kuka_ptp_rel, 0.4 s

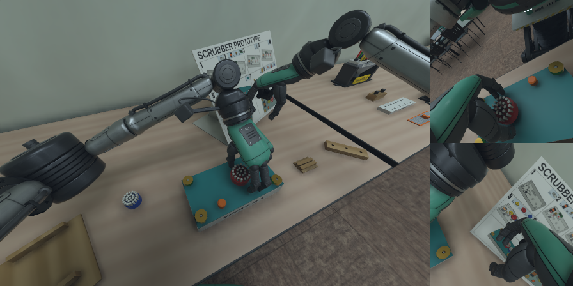R joints 101 51 -64 98 93 -73 -11, 598 -137 130, 0 0 -100, 55 83 0, 42, tips 15 18 125, 24 75 126, 6 75 125, -10 40 66, -22 39 59. L joints 92 14 -66 90 107 -96 -67, 431 -67 61, 0 0 -100, 81 59 0, 62, tips 15 -7 124, 24 -84 126, 7 -84 126, -10 -41 60, -21 -39 54. Torso joints 90. Base. Head 0 26. Camera 245 0 369, 69 0 -72, 0 -100 0

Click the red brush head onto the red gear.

L: PTP_REL {A1 0.31, A2 -0.13, A3 0.24, A4 -0.17, A5 0.25, A6 -0.28, A7 0.18}
L: GRIP(60.0)
L: SET_thumb({thumb_x 0.0, thumb_y -1.1, thumb_z 0.0})
L: SET_ring({ring_x 0.1, ring_y -0.1, ring_z 1.1})
L: SET_little({little_x 0.9, little_y 0.1, little_z 1.4})
